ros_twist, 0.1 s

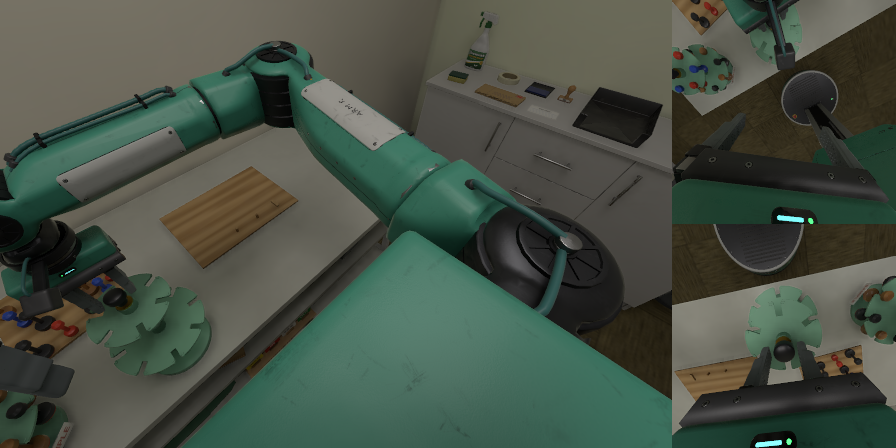R 506 65 257, 0 1 -100, 0 100 1, 39. L 336 124 430, 0 -1 -100, -61 -79 0, 110. Base. Camera 109 -53 681, 44 -45 -78, -71 -70 0

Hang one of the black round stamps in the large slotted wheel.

right_twist: {linear: {x: 0.000, y: 0.000, z: 0.000}, angular: {x: 0.00, y: 0.00, z: 0.00}}
right_gripper: {position: 0.039}
left_twist: {linear: {x: 0.000, y: 0.000, z: 0.000}, angular: {x: 0.00, y: 0.00, z: 0.00}}
left_gripper: {position: 0.110}
cmd_vel: {linear: {x: 0.000, y: 0.000}, angular: {z: 0.00}}
